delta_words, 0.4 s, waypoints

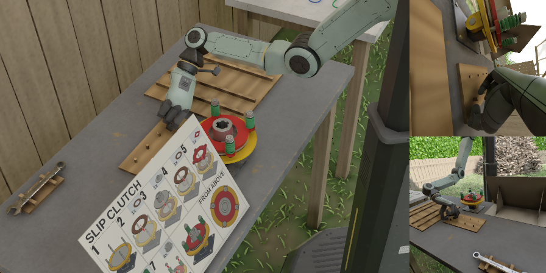R -188 1132 1258, -57 82 -8, 4 -8 -100, 16, tips 22 32 129, 23 81 131, 8 53 89, -13 48 79. Base. Camera 1149, -4 69 72, 100 6 0

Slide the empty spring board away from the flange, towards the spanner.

R down 5 tipaway 0 close 9t500505500i500492499m500500499r499500500 B500500500
